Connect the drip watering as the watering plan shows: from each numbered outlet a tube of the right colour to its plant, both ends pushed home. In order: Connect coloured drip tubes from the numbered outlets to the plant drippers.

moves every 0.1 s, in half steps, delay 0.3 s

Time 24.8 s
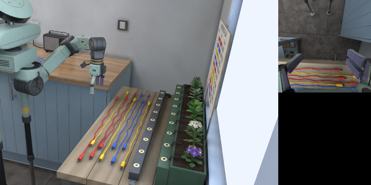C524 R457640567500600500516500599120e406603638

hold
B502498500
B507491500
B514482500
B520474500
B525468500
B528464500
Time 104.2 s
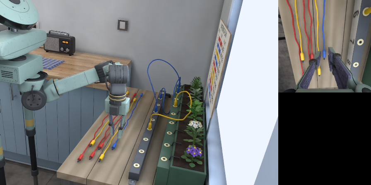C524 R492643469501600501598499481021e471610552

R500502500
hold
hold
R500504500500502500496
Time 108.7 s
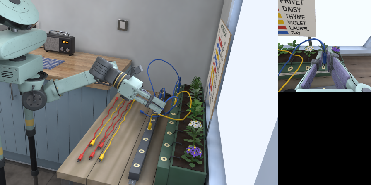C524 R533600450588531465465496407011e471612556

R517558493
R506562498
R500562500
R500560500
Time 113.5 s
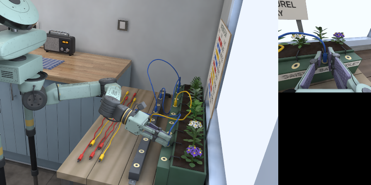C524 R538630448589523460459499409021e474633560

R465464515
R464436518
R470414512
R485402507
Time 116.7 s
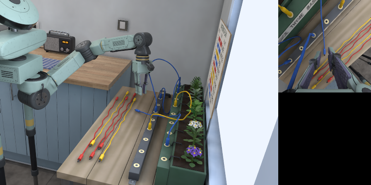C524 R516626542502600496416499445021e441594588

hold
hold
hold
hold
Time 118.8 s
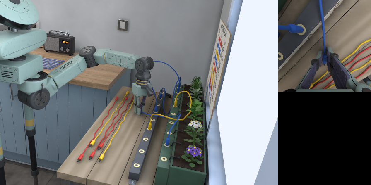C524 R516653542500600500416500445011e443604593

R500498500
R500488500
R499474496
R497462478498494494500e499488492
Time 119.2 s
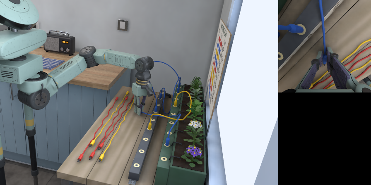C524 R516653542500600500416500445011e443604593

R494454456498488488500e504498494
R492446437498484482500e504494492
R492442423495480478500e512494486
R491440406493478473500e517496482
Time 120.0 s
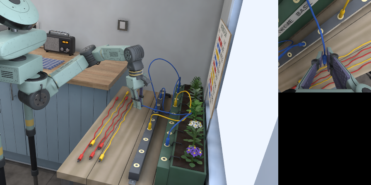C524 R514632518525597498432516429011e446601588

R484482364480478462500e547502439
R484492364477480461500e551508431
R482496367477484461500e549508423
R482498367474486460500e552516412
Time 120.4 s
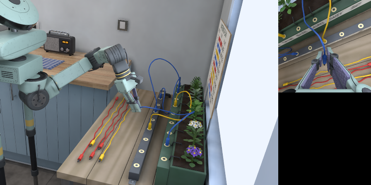C524 R510626490551586494452523416011e456601576

R484498373472488459500e543510411
R487498380470490459500e529498413
R488498390471492461500e528510411
R494502403472492465500e531528412
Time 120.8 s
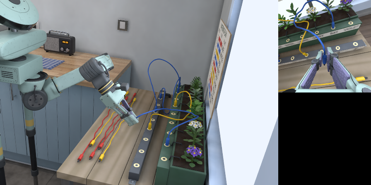C524 R507625461574566487468518407011e467603557

R502508415475494468500e523526421
R516518426478496471500
R527526441484496478500
R535536466492498488500
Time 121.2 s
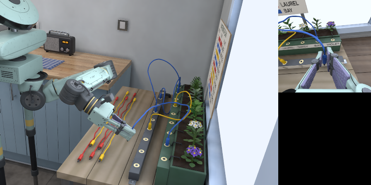C524 R505625440589541481477505403011e472607539

R534540487
R521534500e503508503
R509524503e499496503
R503514501e497494499
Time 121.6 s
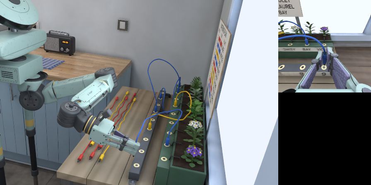C524 R511632430594529480479500402011e474611531

Re498496501
hold
hold
hold
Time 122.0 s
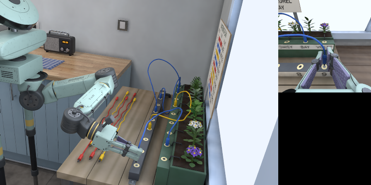C524 R512635431593529480479500402011e474611531

hold
R502504499
R504508499
R504508499
R502508499
R500510500
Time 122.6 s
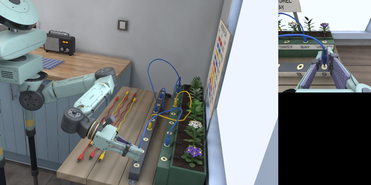C524 R513636431593530480479500402011e474611531

R500514500
R499514503
R499514503
R499514503
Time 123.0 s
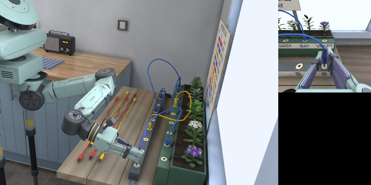C524 R513638431593529480479500402011e475612531

R499518503
R497520503501500502500
R497520503500500500500
R496522501
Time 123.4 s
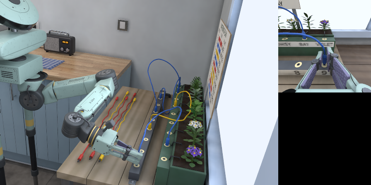C524 R513640431594528480479500402011e475613531

R498524501503498503500
R499522503
R499518503503500503500
hold
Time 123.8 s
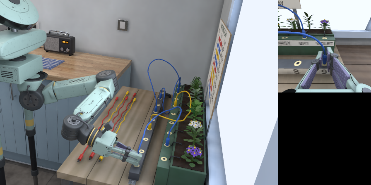C524 R513642431594526479479499402011e475614530

hold
R500510500
R500502500
R499500503
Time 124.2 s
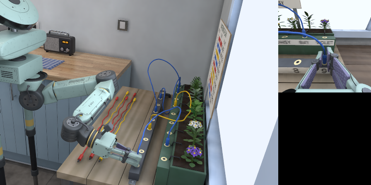C524 R512642431595525480479499402011e475615530

R499500503
hold
hold
R498500501501500502510
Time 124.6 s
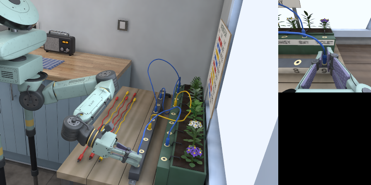C524 R513642431594527480479500402011e475614531

hold
hold
hold
R492496502
R478492505
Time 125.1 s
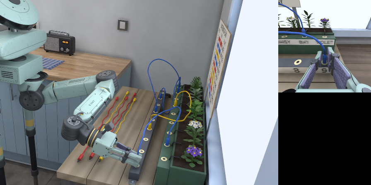C524 R512642431594528480479500402021e475614531

R466484519505500503500
R460472540513502506500
R468460558518502511500
R485454572524504515500
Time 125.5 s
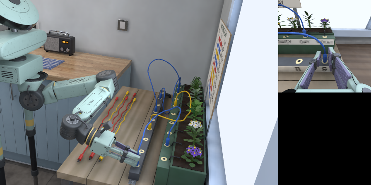C524 R509640432594528480479500402021e475612532

R498460580528506521500
R503466594531508524500
R506478603534512527500
R506492611537516530500
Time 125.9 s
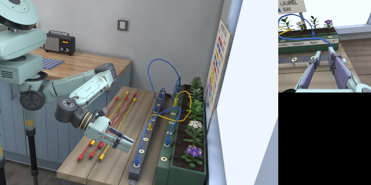C524 R504632445590539482475513404021e471605546

R506502622538518532500
R507504632536522535500
R507502639534524535500
R507502640534526533500
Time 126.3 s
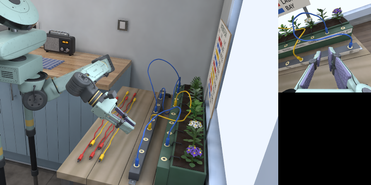C524 R505628467578560486462530413021e463604568

R507502645531530532500e449534582
R508502649527532533500e450540575
R508504649525534532500e437516566
R506502643524536528500e434500557
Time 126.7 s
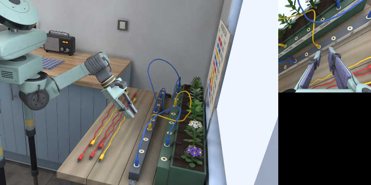C524 R506629497559580491438538431021e452611588

R505502639521536527500e433488547
R505506633519536526500e446490534
R506512624516538524500e454488525
R505518620514538523500e462488519
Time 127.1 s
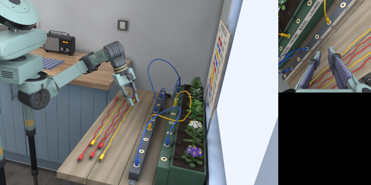C524 R507629528538592493416532457021e438612601

R503524608511536522500e468486512
R504530597511536522500e479490507
R504532583511534520500e492498502
R502534571507530517500e494492500
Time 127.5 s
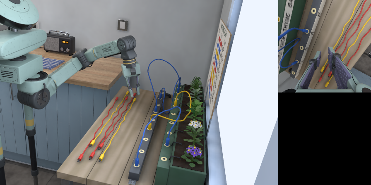C524 R508632554520598495403519486021e429610606

R503534554507526515500e493488498
R501532537506524511500
R500528521504518507500
R501522508
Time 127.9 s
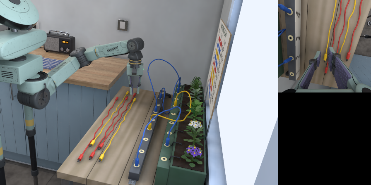C524 R509639572505600498401505510021e427609606

R500512500
R499506498
hold
hold
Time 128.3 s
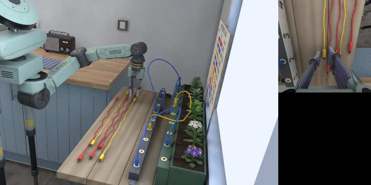C524 R509645575500600500402500521021e428611606

hold
R501506502500500500497
R503512501
R503520501
R502524499
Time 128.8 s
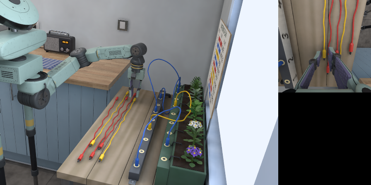C524 R509645575500600500402500520021e428611606

R500526500
R500526500
R500522500
R500516500500500500482
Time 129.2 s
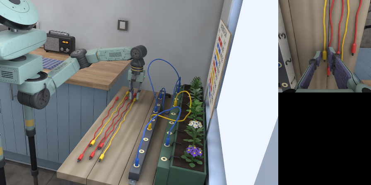C524 R509650575500600500402500521021e428613607

R500514500
hold
hold
hold
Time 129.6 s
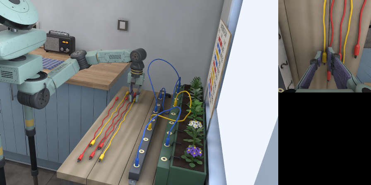C524 R508652576500600500402500520013e428615608

hold
hold
hold
hold
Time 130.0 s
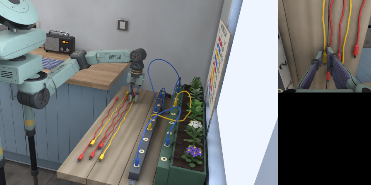C524 R508652576499600500402499520012e428615608

R506504500
R506496498492500496500
R508480487463494489500
R509462476428488479500
R511456469409482472500
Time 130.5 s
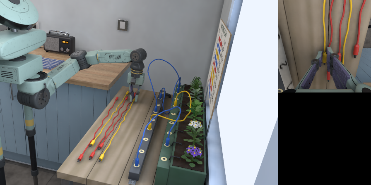C524 R509652575500600498402501520012e428615608

R516456463405480467500
R520452458409476464500
R521448453411470464500
R522444451414466462500
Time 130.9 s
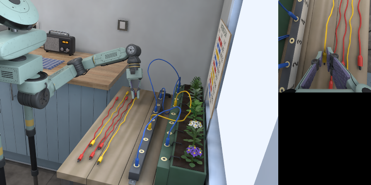C524 R512644569521581445403526501012e419635615

R525440448412462461500
R527438447412462463500e465656457
R527436447412466467500e481644441
R525436446416470474500e500620435
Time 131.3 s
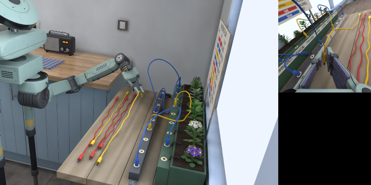C524 R517632559554526420418538457012e409667615

R525438446422474481500
R519450454442482489500
R512464465463488495500
R510466467472492498500
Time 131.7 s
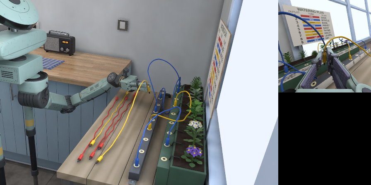C524 R523619547571469437438514423012e408691603

R509468468477494499500e495364571
R509476470482494504500e497328570
R512482477487492506500e510346543
R514480477490490507500e521374520
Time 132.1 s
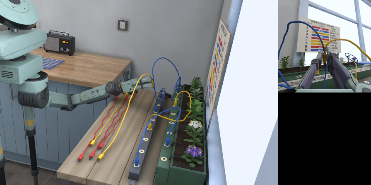C524 R525611539574454451443497418012e408675612

R514476470492488509500e528386508
R517472461497478516500
R521470455502468520500e547326476
R522472451512458525500e559342454
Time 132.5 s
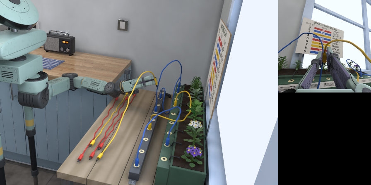C524 R528607534579454460449487415012e412646618

R525476452520454529500e565366439
R531482452526460534500e561382430
R541486451527470540500e555400428
R550492454525488545500e542432440
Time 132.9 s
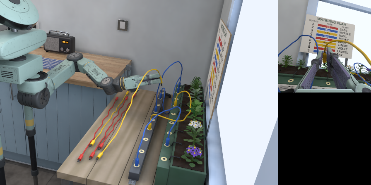C524 R533601524594471482477488403012e423613609

R557500454518506551500e534458455
R556506459510518549500e533486471
R554510464503522543500e539508477
R543524476500516525500e543538490
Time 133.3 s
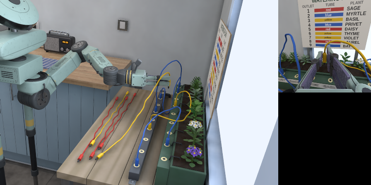C524 R544600515599506490490502400011e433598596

R532538488499508509500e545562502
R518552496e542584512
R506560500e528578514
R499560498
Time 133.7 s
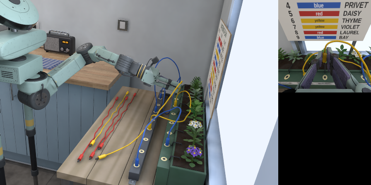C524 R553605509594527480479501402011e442604593

R499554498
R500544500
R503534501
R500520500
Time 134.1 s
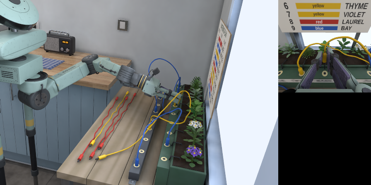C524 R553618509594526480479500402011e447617596

hold
R500502500
hold
hold
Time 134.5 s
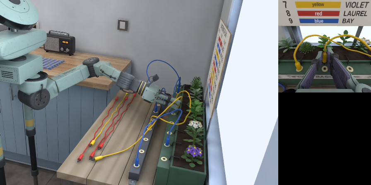C524 R554623509594526480479500402011e447620596

hold
hold
hold
hold
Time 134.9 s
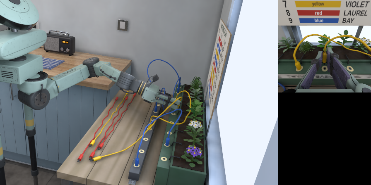C524 R554623509594526480479500402011e447620596

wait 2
R494502500
R489506499
R494508500
R498510501
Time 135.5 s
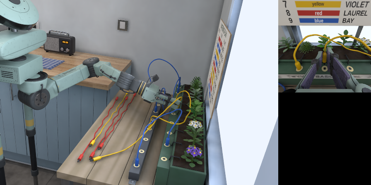C524 R553623509594526480479500402011e447620597

R500512500
R500514500
R497514499
R494512500
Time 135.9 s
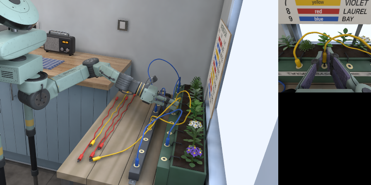C524 R552625509594526480479500402011e447621597

R492512502
R490514503
R494514502
R498514501501500502514
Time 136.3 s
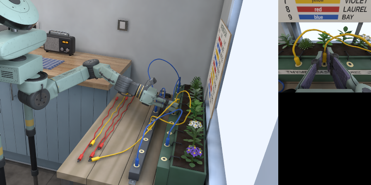C524 R551627509595525480479500402012e446623598

hold
R501510502499500504500
hold
hold
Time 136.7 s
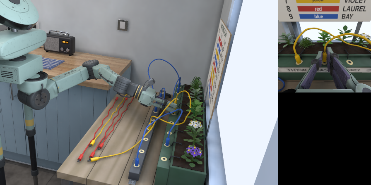C524 R551628509595525480479500402016e446624598

hold
hold
hold
R502500499
R506498498
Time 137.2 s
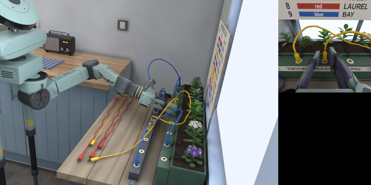C524 R551628510594526480479500402026e446624598

R508494498
R506496498
hold
hold
R500500500500500500474
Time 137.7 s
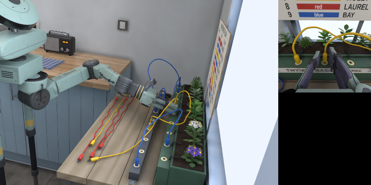C524 R552628509594526480479500402026e446623598

hold
hold
hold
hold
hold
